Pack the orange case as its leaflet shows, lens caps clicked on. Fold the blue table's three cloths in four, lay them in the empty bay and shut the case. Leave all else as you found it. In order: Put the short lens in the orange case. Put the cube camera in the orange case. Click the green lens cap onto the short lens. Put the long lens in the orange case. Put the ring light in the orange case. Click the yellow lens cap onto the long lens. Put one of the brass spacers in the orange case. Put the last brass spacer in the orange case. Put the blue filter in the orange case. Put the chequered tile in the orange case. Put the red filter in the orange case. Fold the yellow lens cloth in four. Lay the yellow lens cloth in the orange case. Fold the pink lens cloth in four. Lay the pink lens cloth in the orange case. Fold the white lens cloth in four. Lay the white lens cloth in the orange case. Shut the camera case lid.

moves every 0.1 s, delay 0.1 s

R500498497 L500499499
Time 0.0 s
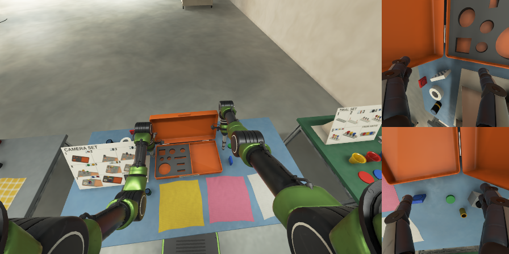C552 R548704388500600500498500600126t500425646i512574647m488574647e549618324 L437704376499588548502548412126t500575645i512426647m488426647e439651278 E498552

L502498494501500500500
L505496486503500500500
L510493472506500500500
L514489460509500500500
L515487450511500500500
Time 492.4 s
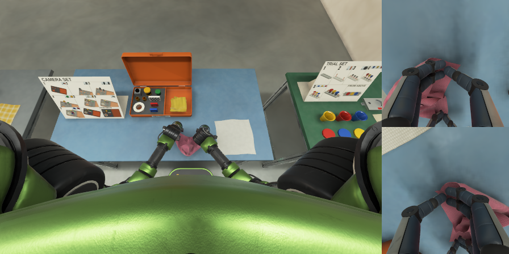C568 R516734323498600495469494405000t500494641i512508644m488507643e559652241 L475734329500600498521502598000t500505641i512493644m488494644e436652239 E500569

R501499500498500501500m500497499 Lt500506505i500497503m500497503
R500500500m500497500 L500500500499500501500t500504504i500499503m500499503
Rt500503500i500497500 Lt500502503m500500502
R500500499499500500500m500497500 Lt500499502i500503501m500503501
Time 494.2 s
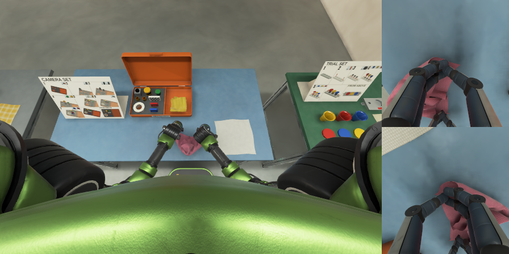C568 R516734323497600492469492405000t500497642i512505644m488504644e558652242 L475733329499600497521504598000t500503645i512498647m488498647e436652239 E500569

R501492499502500499500 L500494499t500493496i500506497m500506497
R501492499502500500500t500505498m500495498 L500495499t500500499i500500499m500500499
R501493500502500500500 Lt500511501i500490500m500490500
R501494500502500500500t500498503i500500502m500499502 L500498499500501500500t500505501i500496500m500496500
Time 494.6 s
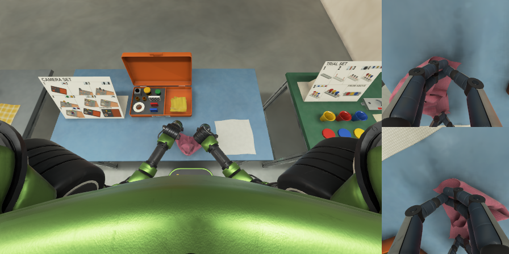C568 R517731323498600494469494405000t500497642i512504644m488504644e559652241 L475732329499600497521504598000t500504645i512496646m488496647e436652239 E500569

R501495500502500499500 L499498498501502500500t500511501i500489500m500489500
R501495500502500499500t500496502i500503501m500502501 Lt500504500i500496500m500496500
R501495500502500499500t500504499i500497499m500496499 L499499497501502499500t500510500i500489500m500489500
Rt500503499i500497499m500497499 L499499497501502499500t500503500i500496500m500496500
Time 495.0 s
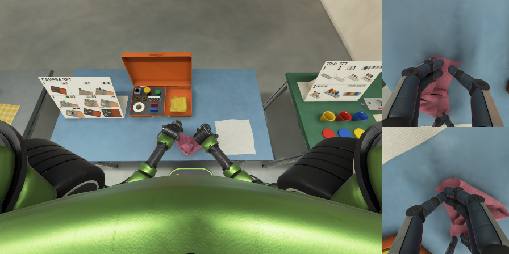C568 R517730323499600496469496405000t500494645i512506646m488505646e560652240 L475731329499600497523503597009t500514646i512488646m488488646e436652238 E500569

Rt500508497i500494498m500493497 Lt500510500i500490500m500490500
R500499499501500500500t500504498i500497499m500496498
R500499499t500501500i500499500m500498499
hold
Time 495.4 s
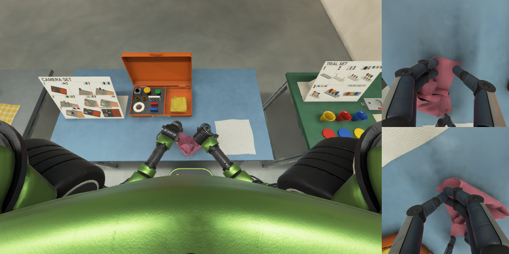C568 R517729323499600498469497405000t500496644i512505646m488504646e560652239 L475731329500600498524502597029t500524646i512478646m488478647e435652238 E500569

hold
R500500498499498500500m500499499 Lt500499500
R500500498498496500500t500499500i500501500m500501500 L501499500499499500500
R500501497497495501500t500494500i500505500m500506500 L501499500498499500500
R500501497497493501500i500504500m500505500 L502499500498499501500i500501500
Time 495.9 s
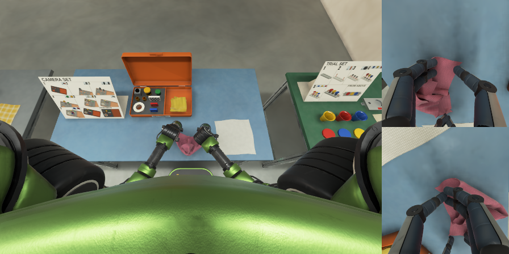C568 R517729323499600496472496404000t500494645i512506646m488506646e560652239 L475731329500600497523503597030t500524646i512476646m488477647e436652238 E500569

R501502496497492501500t500491500i500508500m500509500 L501499500497499501500
R501502496496491501500t500495500i500504500m500505500 L501499500497499501500
R500503496496491501500t500493500i500508500m500507500 L501499500497498501500
R500503497496491501500i500505500 L501500500497498501500
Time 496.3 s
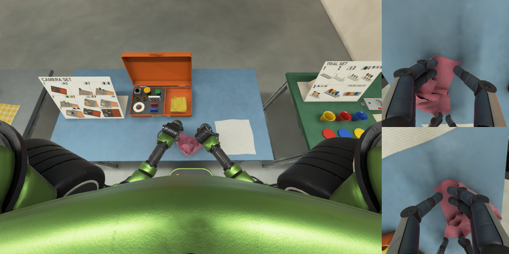C568 R517730322498600493480492402009t500486645i512512646m488513646e560652239 L475731329499600494523506597030t500524646i512477646m488477647e436652239 E500569

R500504497496492501500t500494500i500507500m500507500 L501500500
R500504498497493500500 L501500500498499500500
R500504498497495500500
R500504499 L500501499
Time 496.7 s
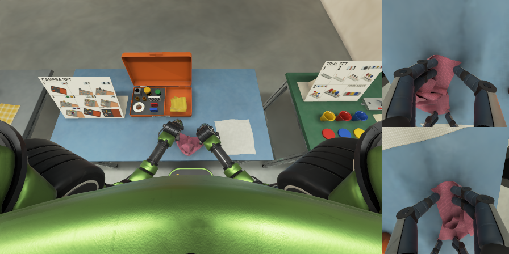C568 R517731321499599488488488401022t500480645i512519646m488519646e559652239 L476731329498600492521508597030t500524646i512477646m488477647e437652241 E500569

R500504499 L500503499
R500504499 L500504499
R500504499 L500505499
R500504499501500500500t500497500i500503500m500503500 L500505499t500502500i500497500m500498500
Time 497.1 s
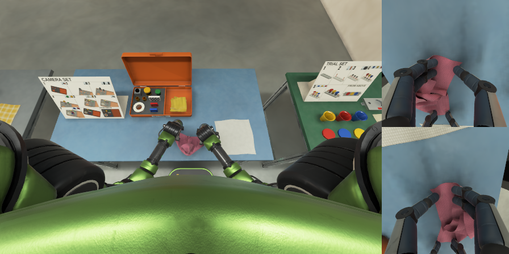C568 R517733321499599487490487401023t500479645i512520646m488520646e559652240 L476732329498600491521509597030t500524646i512477646m488477647e437652241 E500569

R500503498
R500502497502500500500t500494501i500505501m500504501 L500502498t500504500i500496500m500497500
R500501496t500492501i500504500m500504500 L500501497501500500500t500505500i500497500m500497500
R500501495502500500500t500490501i500504500m500504500 L499501496t500507500i500497500m500497500
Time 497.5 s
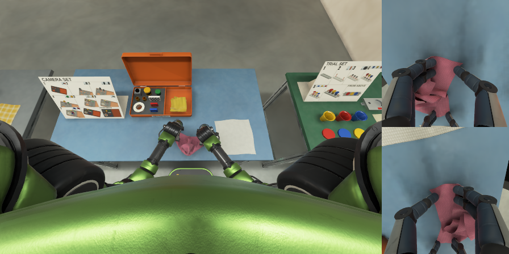C568 R517733321499599488490488401028t500478645i512524647m488524647e559652240 L476733329498600492521509597034t500525645i512474646m488474647e437653242 E500569

R500501495502500500500t500489501i500504500m500504500 L499501496501500500500t500508500i500497500m500497500
R500502494t500490501i500504500m500504500 L499501495501500500500t500508500i500496500m500496500
R500502494501500500500t500489501i500505500m500505500 L499501495t500508501i500496500m500496500
R500502494501500500500t500489501i500505500m500505500 L499501495t500508501i500495500m500495500
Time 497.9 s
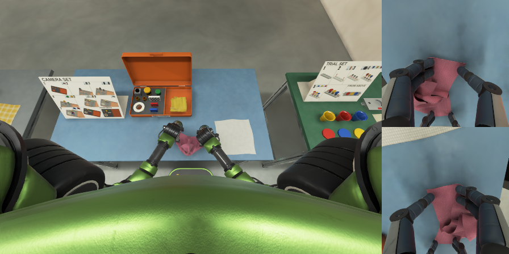C568 R517733320499600491490491401042t500469645i512528646m488528647e560652238 L476733328499600493521507598045t500532645i512470647m488470647e437652241 E500569

R500502494501500500500t500489501i500506500m500505500 L499501495501500500500t500507501
R500502494502500500500t500491500i500505500 L499501495t500506500
R500503495502500499500t500493500 L499502496502500500500
R500503496503500499500t500496500 L500502498503500499500
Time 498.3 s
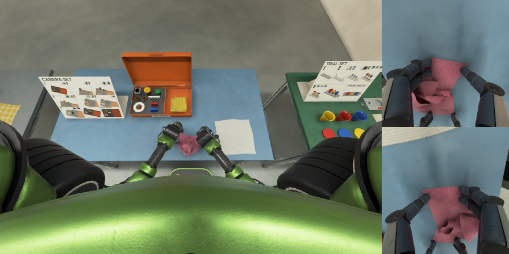C568 R517733319499600493490493401057t500460645i512534646m488533646e562651237 L475733327499600495521505598055t500539645i512467646m488467647e435652239 E500569

R500504497503500499500t500503500i500497500m500497500 L500503498504500499500t500498500i500502500m500502500
R500504498503500500500t500510499i500493499m500493499 L500503499504500499500t500492499i500505499m500505499
R500504498503500500500t500516498i500489498m500490498 Lt500488499i500509499m500509499
R500503498t500514498i500491498m500491498 Lt500488499i500508499m500508499
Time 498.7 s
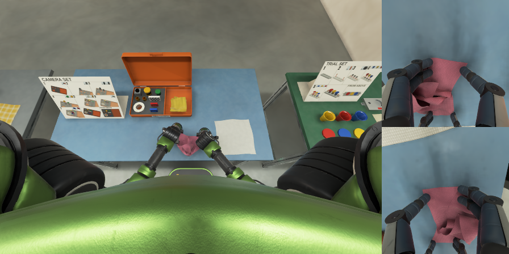C568 R517734318500600497490497401048t500464645i512530646m488529646e563651236 L475734327500600499521501598048t500535645i512469646m488470646e435652237 E500569

Rt500508500i500494500m500494500 Lt500493499
Lt500497500i500504500m500504500
Rt500500501i500498501
Rt500499501 Lt500501501i500501501
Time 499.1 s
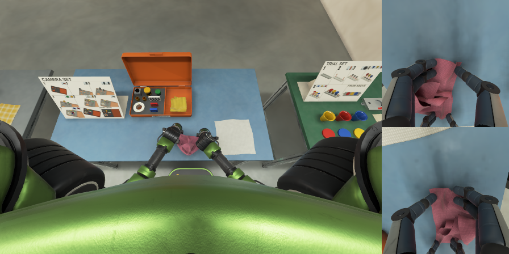C568 R517734318500600498490498401030t500475644i512522645m488522645e564651235 L475734326500600499521501598032t500526644i512477645m488477646e434652237 E500569

hold
R500501499499500500500t500499501m500499501 L500501499m500500501
R500500500495500500500i500501501m500501501 Lt500501501i500499501m500499501
R501499501491500501500t500501501i500502501m500502501 Li500498501m500497501
R501500502491500501500t500503500i500498500m500498500 Lt500501501i500497501m500496501
R501500502t500507498i500494498m500494498 Li500499500m500499500
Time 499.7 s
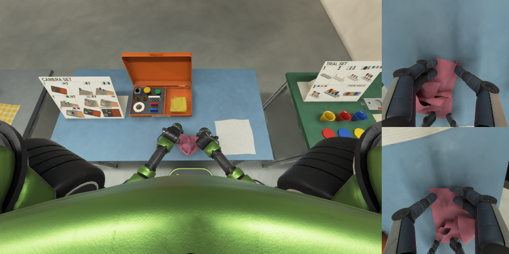C568 R517733318499600495490495401031t500475645i512523646m488522646e563651236 L475734327500600499521501598032t500526645i512477646m488477646e434652237 E500569

R501501501496501500500t500509498i500492498m500492498 Lt500499500m500499500
Rt500505499i500495499m500495499 Lt500497500i500501500m500501500
R500501500503500500500t500501500i500498500m500498500 Li500503500m500503500
R499502499507500499500t500499501i500500501m500500501 L500502498499500500500t500492498i500506499m500507498
